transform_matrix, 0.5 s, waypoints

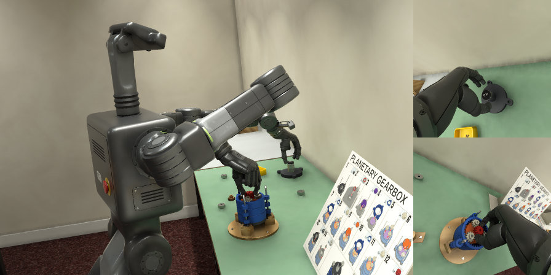R 335 -12 126, 2 -2 -100, 70 -71 3, 11, tips 15 29 124, 15 66 125, 7 44 67, -10 41 59, -21 41 54. L 715 292 71, 0 0 -100, -97 -26 0, 48, tips 15 -15 124, 24 -78 125, 6 -79 125, -10 -41 66, -22 -39 59. Base. Camera -279 -1111 628, 40 88 -24, 89 -44 -12
right matrix: 0.715 0.699 0.023 0.335 0.699 -0.715 -0.018 -0.012 0.004 0.029 -1.000 0.126; gripper: 0.011; thumb: 0.015 0.029 0.124; index: 0.015 0.066 0.125; middle: 0.007 0.044 0.067; ring: -0.010 0.041 0.059; little: -0.021 0.041 0.054
left matrix: 0.261 -0.965 0.004 0.715 -0.965 -0.261 0.000 0.292 0.001 -0.004 -1.000 0.071; gripper: 0.048; thumb: 0.015 -0.015 0.124; index: 0.024 -0.078 0.125; middle: 0.006 -0.079 0.125; ring: -0.010 -0.041 0.066; little: -0.022 -0.039 0.059
base: 0.000 0.000 0.000

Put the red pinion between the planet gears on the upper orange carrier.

right matrix: 0.715 0.699 0.023 0.335 0.699 -0.715 -0.018 -0.011 0.004 0.029 -1.000 0.127; gripper: 0.013; thumb: 0.015 0.028 0.124; index: 0.015 0.067 0.125; ring: -0.010 0.041 0.060
left matrix: 0.261 -0.965 0.004 0.714 -0.965 -0.261 0.000 0.294 0.001 -0.004 -1.000 0.049; gripper: 0.036; thumb: 0.015 -0.021 0.124; index: 0.024 -0.070 0.126; middle: 0.006 -0.071 0.125; ring: -0.010 -0.040 0.065
